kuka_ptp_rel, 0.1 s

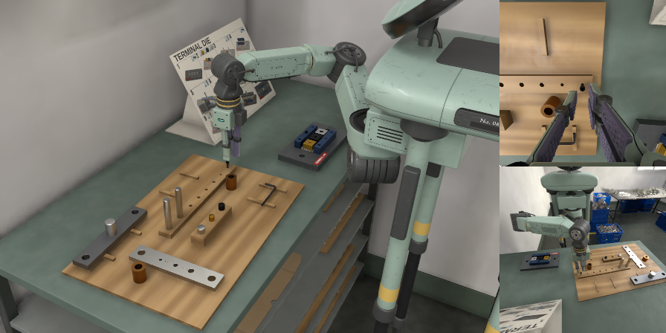R joints 61 105 -75 119 -69 95 57, 624 12 926, 0 0 -100, 8 -100 0, 18. Torso joints 605. Base. Camera -77 1091 1707, 43 -72 -54, -86 -51 1

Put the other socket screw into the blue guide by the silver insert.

; hold
